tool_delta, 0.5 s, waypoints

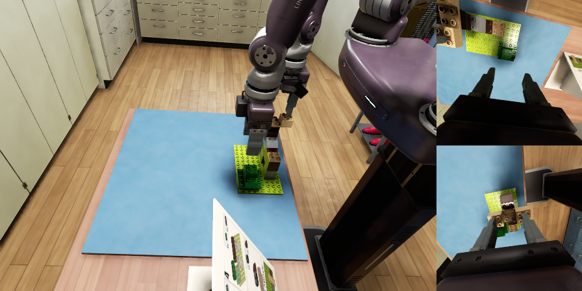R 189 415 593, -1 100 1, 100 1 2, 54. L 107 421 467, 1 100 0, 2 0 -100, 60. Base. Camera 1495, 5 69 72, 100 -7 0

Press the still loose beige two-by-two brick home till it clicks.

R546501486502500500532 L499500500499499500500 B500500500
